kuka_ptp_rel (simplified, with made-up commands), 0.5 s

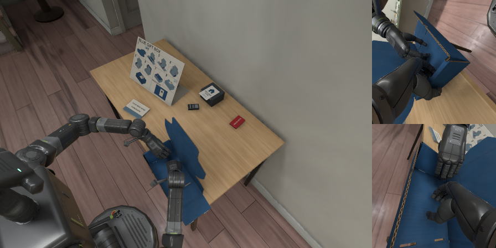R joints 48 23 -52 93 56 -67 -17, 495 -17 21, 5 0 -100, 41 91 2, 39, tips 15 20 124, 21 74 125, 4 74 125, -12 75 122, -28 77 109. L joints 55 40 -60 97 71 -60 -59, 519 120 34, 44 7 -90, 9 99 12, 40, tips 15 -19 124, 21 -73 125, 4 -74 125, -13 -75 122, -27 -77 109. Torso joints 264. Base. Camera 310 -396 1091, 33 45 -83, 79 -61 -1

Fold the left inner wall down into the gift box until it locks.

R: PTP_REL {A1 -0.99, A2 -0.34, A3 -0.41, A4 -1.54, A5 -0.43, A6 1.62, A7 -1.18}
R: GRIP(39.8)
L: PTP_REL {A1 0.39, A2 -0.66, A3 -0.68, A4 -0.30, A5 -1.58, A6 -0.75, A7 1.22}
L: GRIP(39.2)
L: SET_index({index_x 0.0, index_y -1.3, index_z 0.0})
